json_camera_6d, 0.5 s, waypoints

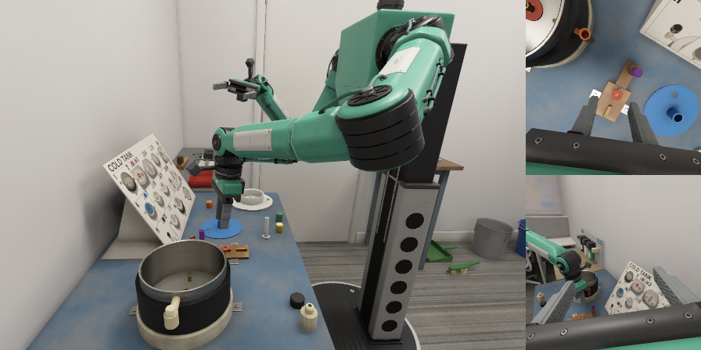R -110 -287 951, -41 36 -84, -89 -35 28, 110. L -108 117 734, -15 94 30, -38 -34 86, 43. Base. Camera 471, 4 -95 -32
{"right": {"position": [-0.110, -0.287, 0.951], "rotation": [0.196, -0.864, -0.463, -0.891, -0.355, 0.285], "gripper": 0.110}, "left": {"position": [-0.108, 0.117, 0.734], "rotation": [-0.911, -0.016, -0.413, -0.384, -0.337, 0.860], "gripper": 0.043}, "base": [0.000, 0.000, 0.000]}

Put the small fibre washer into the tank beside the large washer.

{"right": {"position": [-0.110, -0.288, 0.951], "rotation": [0.197, -0.865, -0.462, -0.890, -0.355, 0.284], "gripper": 0.110}, "left": {"position": [-0.103, 0.151, 0.766], "rotation": [-0.935, 0.073, -0.347, -0.352, -0.309, 0.884], "gripper": 0.043}, "base": [0.000, 0.000, 0.000]}
